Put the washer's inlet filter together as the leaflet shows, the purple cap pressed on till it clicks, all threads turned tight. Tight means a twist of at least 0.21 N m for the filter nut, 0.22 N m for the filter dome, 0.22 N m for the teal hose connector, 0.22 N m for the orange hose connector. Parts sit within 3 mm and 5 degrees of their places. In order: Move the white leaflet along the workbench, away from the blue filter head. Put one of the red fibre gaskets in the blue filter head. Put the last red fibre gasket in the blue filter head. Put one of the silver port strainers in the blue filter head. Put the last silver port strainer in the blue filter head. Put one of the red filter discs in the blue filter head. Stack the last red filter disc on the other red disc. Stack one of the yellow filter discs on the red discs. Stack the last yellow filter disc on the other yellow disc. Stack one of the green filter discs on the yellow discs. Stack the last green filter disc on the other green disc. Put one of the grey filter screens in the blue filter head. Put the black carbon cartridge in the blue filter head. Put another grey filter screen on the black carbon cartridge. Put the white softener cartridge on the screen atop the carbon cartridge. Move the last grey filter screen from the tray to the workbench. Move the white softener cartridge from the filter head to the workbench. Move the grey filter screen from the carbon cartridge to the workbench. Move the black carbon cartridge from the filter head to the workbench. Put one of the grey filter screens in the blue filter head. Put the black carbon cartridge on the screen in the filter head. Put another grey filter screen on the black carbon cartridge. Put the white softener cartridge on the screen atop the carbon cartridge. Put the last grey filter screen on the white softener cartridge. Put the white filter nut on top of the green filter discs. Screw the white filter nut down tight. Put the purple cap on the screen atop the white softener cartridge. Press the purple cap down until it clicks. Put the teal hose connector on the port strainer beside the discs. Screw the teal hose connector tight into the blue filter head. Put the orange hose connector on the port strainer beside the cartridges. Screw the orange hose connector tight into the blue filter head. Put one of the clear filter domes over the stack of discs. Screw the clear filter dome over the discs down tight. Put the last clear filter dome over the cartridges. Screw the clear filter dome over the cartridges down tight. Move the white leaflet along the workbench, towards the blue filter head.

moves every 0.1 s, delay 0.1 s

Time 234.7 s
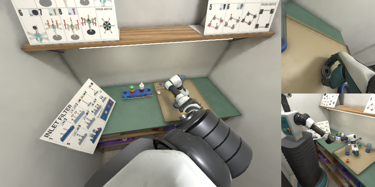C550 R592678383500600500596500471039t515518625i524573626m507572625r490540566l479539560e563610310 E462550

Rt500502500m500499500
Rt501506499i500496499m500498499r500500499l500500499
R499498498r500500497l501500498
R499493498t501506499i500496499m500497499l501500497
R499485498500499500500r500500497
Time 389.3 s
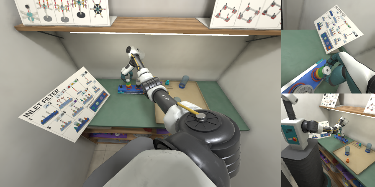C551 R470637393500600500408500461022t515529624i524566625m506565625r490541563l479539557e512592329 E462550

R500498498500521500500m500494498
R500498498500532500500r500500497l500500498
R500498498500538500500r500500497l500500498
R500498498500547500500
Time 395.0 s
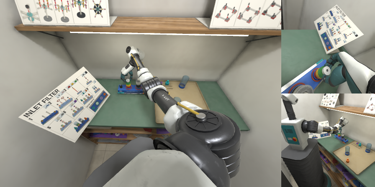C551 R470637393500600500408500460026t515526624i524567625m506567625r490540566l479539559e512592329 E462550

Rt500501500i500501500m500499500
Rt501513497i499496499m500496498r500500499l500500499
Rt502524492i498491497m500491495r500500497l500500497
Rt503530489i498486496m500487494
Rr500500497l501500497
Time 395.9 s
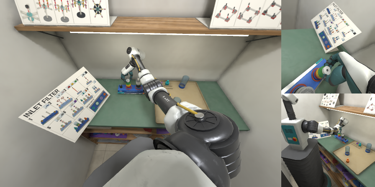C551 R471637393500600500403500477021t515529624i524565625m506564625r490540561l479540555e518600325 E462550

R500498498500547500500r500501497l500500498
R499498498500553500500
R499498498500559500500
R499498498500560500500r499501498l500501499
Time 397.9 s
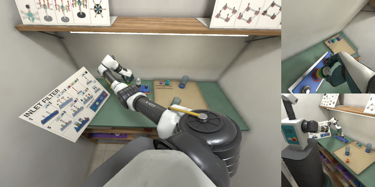C551 R471637393500600500597500525018t507531623i524563625m506564625r490543556l478542551e484592315 E462550

Rt512515496i499494498m500493497
R500497498500500500500t499500500i500499500m501500500
R500497498500498500500t500498500i500502500m500502500
R500497498499495500500t500496500i500504500m500504500
R500498498499486500500t504492500i500508500m500507500r500499502l500499501
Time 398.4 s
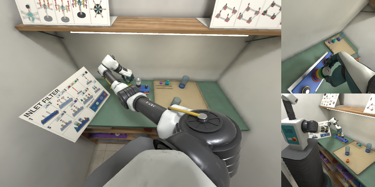C551 R471637393500600500596500527022t505528623i524565625m506566625r490543556l478542551e485594315 E462550

R500498498500473500500t507492500i500508500m500505500r500497503l501497503
R500499498500462500500t507496501i499503500r500498506l501498505
R500498498500454500500t505500501r500499504
R500498498500452500500i500499501l500500502
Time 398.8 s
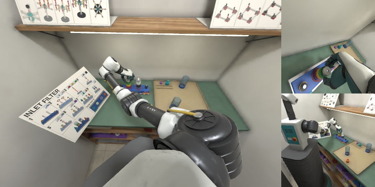C551 R471637393500600500584501555036t512521624i524572625m506572625r490540559l479539554e489603310 E462550

R501498498501467500500t502501500r500500502l500501503
R500498499501485500500
Rr500500502
Rr500500502l500500501
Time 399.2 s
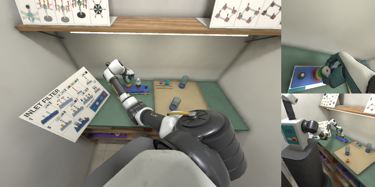C551 R471637393500600500550500586034t515522624i524571626m506572625r490541563l478540558e495613304 E462550

Rr500500502
Rt500504500i500494499m500496500r500500502l501499501
hold
Rt500504500i500494500m500496500
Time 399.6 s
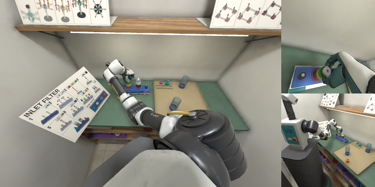C551 R471637393500600500550500586030t515524624i524568625m506570625r490540565l479539559e495613304 E462550

Rt500503500i500496500m500496500
Rt500499500i500496500m500496500
Ri499500500m500496500
Rt500501500i499499500m501500500
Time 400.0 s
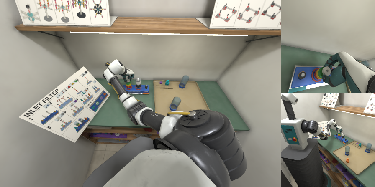C551 R471637393500600500551500586025t515525624i524564625m506565625r490540566l479539559e495613304 E462550

Rt501513497i499494498m500496498r500500499l500500499
Rt502523494i499489497m499491496r500500497l500500497
Rt502525492i498487496m499488495
R500498498500512500500t502525492i498487496r500500497l501500497
R500499498500534500500t502525491i498486495m500487495r500500497l501501498
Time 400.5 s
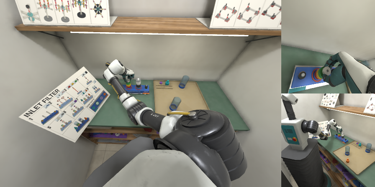C551 R471637393500600500555500584021t515528624i524563625m506564625r490540563l479539556e494612304 E462550

R500498498500547500500t503527490i498485495l501501498
R500498498500547499500t506528490m499485494r500500497l500500498
R501498497499541499500t510528490m498483493l500500498
R502498496499533500500t514527491i496489496r500501497l500500498
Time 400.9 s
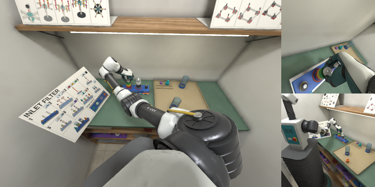C551 R471637393500600500592500540017t505530623i526559625m506566625r490540559l479540554e486598312 E462550

R502497496500520500500t517526491i496489496l500501498
Rt519526490m500482492
Rt521527490r499501499l500501499
hold
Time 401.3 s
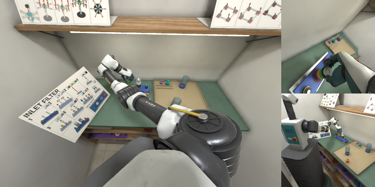C551 R471637393500600501597500525017t505531623i525559625m506566625r490541557l479541552e485592315 E462550

Rt516522493i497490496m499485494r500501499
Rt504509498i498495498m500495498
Rt497500499i499500499m500501500r501499500
Rt497497500i499502500m500503500r500499501
Rt499496500i500504500m500505500
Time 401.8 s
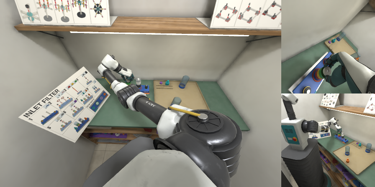C551 R471637393500600500597500524019t506529623i526560625m506567626r490542557l478541551e484592315 E462550

R501498496t505490500i500512500m500510499r500499504l501498502
Rt508492501i499513500m500505500r500499504l500498506
Rt508495501i498509500l500499505
R500497500t505499501i498502500r499501504l500500503
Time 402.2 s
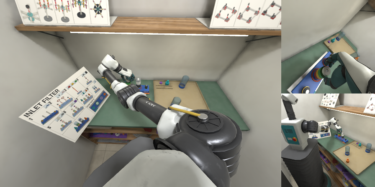C551 R471637393500600500597500523040t511520624i526574625m506575625r491540561l479539555e484592316 E462550

R502484500503500500500m500499500l500500502
R507470500506499501500t502501500r500501503
R521466502511498502500r500500502l500500502
R538473506514498502500
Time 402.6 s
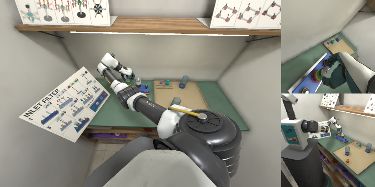C551 R472632393499600504597500524039t514520624i524574625m506574625r490541564l478539558e485594314 E462550

R550485510514498502500r500499501l501500501
R556495513512498501500
R556503514509498500500r500500501
R556508514507498500500
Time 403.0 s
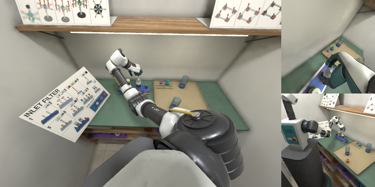C551 R489625398496598521596498527039t515520624i524574625m506574625r490540566l479539559e498607313 E462550

R554510514505498500500
R554513514504498500500
R554515514502498500500
R553517513501498500500
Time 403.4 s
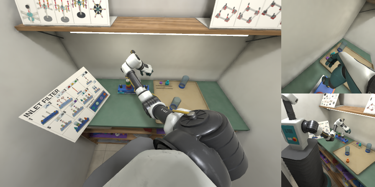C551 R513631406495596529595497529039t515520624i524574625m506574625r490540566l479539559e521614314 E462550

R553519514500498500500
R551521514499498500500
R549523514497498500500
R547525513495498500500
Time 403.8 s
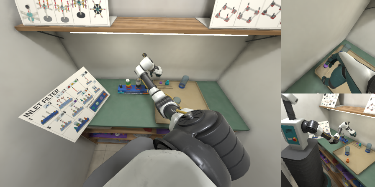C551 R533639412494596527595497532039t515520624i524574625m506574625r490540566l479539559e537613316 E462550

R539527510493498499500
R528526507492498499500
R515518504494498499500
hold
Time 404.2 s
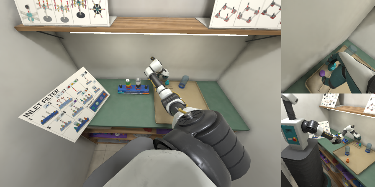C551 R546649416494598519594500535039t515520624i524574625m506574625r490540566l479539559e541610318 E462550

R501500499
R500498498500500500500
hold
hold
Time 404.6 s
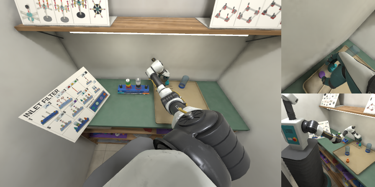C551 R548652417494599516593500536039t515520624i524574625m506574625r490540566l479539559e540609319 E462550

R500509499
R499519498
R499525498
R500521498
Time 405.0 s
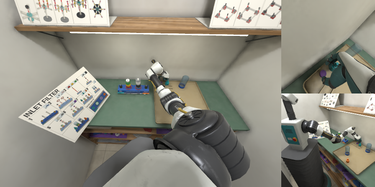C551 R548657417494599516593500536039t515520624i524574625m506574625r490540566l479539559e539610319 E462550

R500516498
R500512498
R499506499
R500502499i500500501
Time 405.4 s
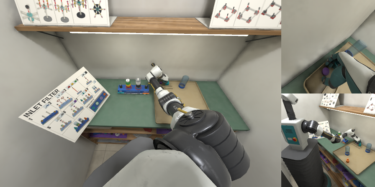C551 R548664417494599516593500536038t515520624i524573625m506574625r490540566l479539559e536610319 E462550

Ri500501501
R500499499
hold
hold
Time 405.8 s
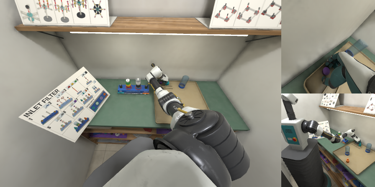C551 R548664417494599516593500536038t515520624i523572626m506574625r490540566l479539559e536610319 E462550

Rt500504500i501495500m500495500
hold
Rt500504500i500494500m500495500
Rt500503500i500494500m500495500
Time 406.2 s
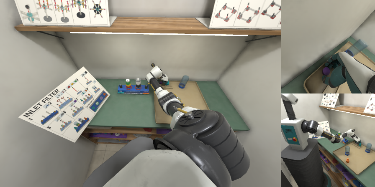C551 R548664417494599516593500536029t515524624i524567626m506569625r490540566l479539559e536610319 E462550

Rt500503500i500494500m500495500
Rt500503500i500494500m500495500
Rt500499500i500499500m500495500
Rm500495500
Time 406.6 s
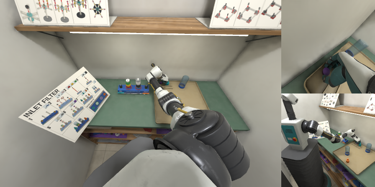C551 R548664417494599516593500536024t515525624i524563626m506564626r490540566l479539559e536610319 E462550

Rt500505499i499496499m500499499r500500499
Rt500508499i499495499r500500497l500500498
R500497499t500507499
R499489498i500497499r500500497l500500497
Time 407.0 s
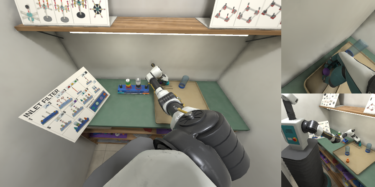C551 R548664417494599516593500536023t515525624i524562626m507563625r490540564l479539558e536610319 E462550

R497480498500499500500t501505499m500498500r500501497
R489472494500496500500l500501498
R478468489500494500500
R468466484500493500500
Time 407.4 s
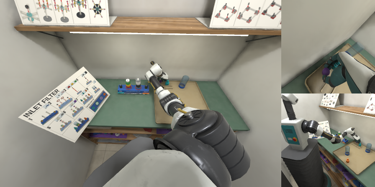C551 R544656415493599516592500540023t515525624i524562626m507563626r490541561l478540555e539612317 E462550

R461464482500493500500t501506499i499496499r500500499
R458464481500493500500m500498499l501500499
R456464481500493500500t501507499i499495499
R455465481500494500500r500501499
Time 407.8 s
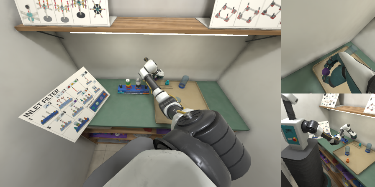C551 R530644409492598515588500547022t515525624i524562626m507563625r490541560l479540555e538615314 E462550

R455466481500494500500l500500499
R454467480499494500500
R454469479499493500500
R453472479500493501500
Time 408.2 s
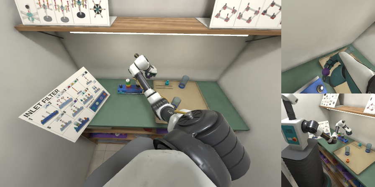C551 R511630400491599514583500555022t515525624i524562626m507563625r490542559l479540554e523617312 E462550

R454476480500493501500
R460487482500492500500
R468497485500492500500
R481503491500494500500
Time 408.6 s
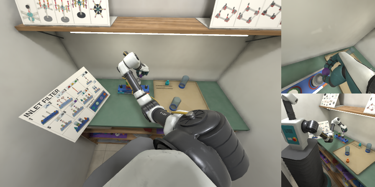C551 R496624394489599513578500563022t515525624i524562626m507563625r490542559l479540554e513617309 E462550

R493501496
hold
hold
hold
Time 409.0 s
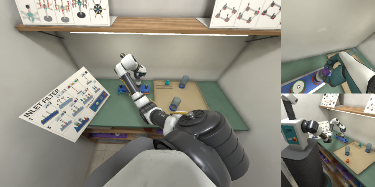C551 R493625393489599513575500566022t515525624i524562626m507563625r490542559l479540554e510618307 E462550

R499498498t502506499r500500499
hold
R499499499
R500501499
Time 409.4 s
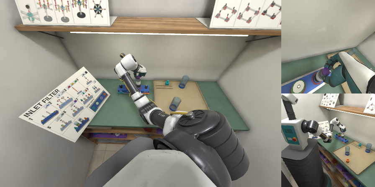C551 R493625393489599513576500566022t516525625i524562626m507563625r490542559l479540554e510618307 E462550

R500503499
R500505499
R500506499
R500506498
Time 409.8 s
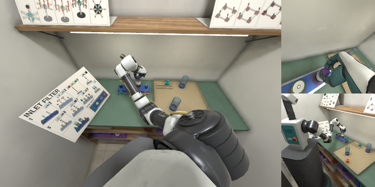C551 R493627393489598513576500566022t516525625i524562626m507563625r490542559l479540553e510618306 E462550

R500505498
R499505499
R499503499
hold
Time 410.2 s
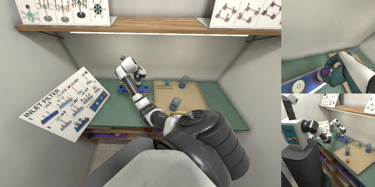C551 R493630393489599513576500566022t515525625i524562626m507563625r490542559l479540553e511619306 E462550

hold
Rt501505499i499496499
Rt500502500i500499500m500499500
Rt500499500i500501500m500501500
Rt500497500i500503500m500503500
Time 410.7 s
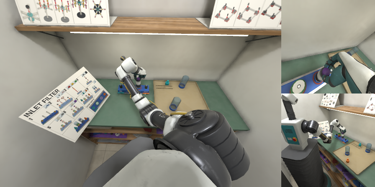C551 R493630393489598513576500566023t515525625i524562626m507563625r490542559l479540553e511619305 E462550

Rt500495500i500505500m500505500
Rt500494500i500511499m500509500r500499503l500500502
Rt500498500i500508499m500506500r500499505
Rt500501500
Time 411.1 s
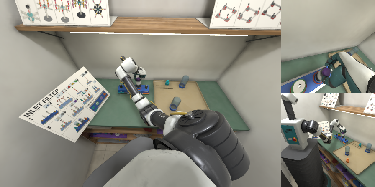C551 R493631393489598513576500566036t515519625i524570626m507571625r490541560l478540555e511619305 E462550

R501498498499500499500r500499503l500500502
R500497499496500497500r500500502
R499495499493500494500i500499500r500500502l500500502
R498495500491500492500l500500502
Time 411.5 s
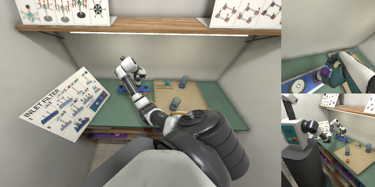C551 R493630393491599510576500565037t515521625i524573625m507572625r490541565l478540557e510619306 E462550

R498494499491500492500
R498490499494500495500
R499486498l501499501
R500488498
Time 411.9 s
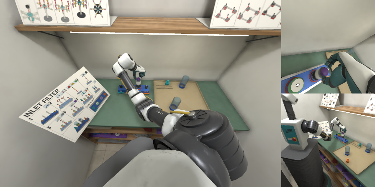C551 R493627392500600499576501565036t515521625i524572625m507572625r490541566l478540559e505613310 E462550

hold
hold
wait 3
Rt500506500i500495500m500495500
hold
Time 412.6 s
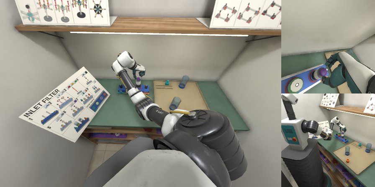C551 R493626392500600500576500565036t515521625i524572625m507572625r490541566l479539559e505613311 E462550

Rt500506500i500495500m500495500
Rt500505500i500495500m500494500
Rt500505500i500495500m500495500
Rt500505500i500495500m500494500
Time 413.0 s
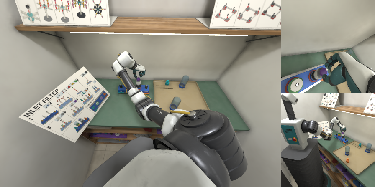C551 R493626392500600500576500565021t515529625i524565625m507565626r490541566l479539559e505613311 E462550

Rt500505500i500495500m500494500
Rt500505500i500495500m500494500
Rt500505500i500495500m500494500
Rt500505500i500495500m500494500
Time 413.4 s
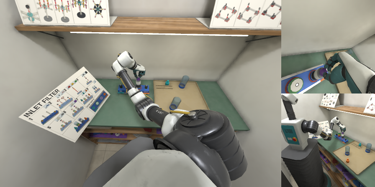C551 R493626392500600500576500565009t515534625i524559625m507558626r490541566l479539559e505613311 E462550

Rt500505500i500495500m500494500
Rt499506500i499495500
R500499499t500504499i499498500m499497499
R500502499t500508497i499496499m499496498r500500499l500500499
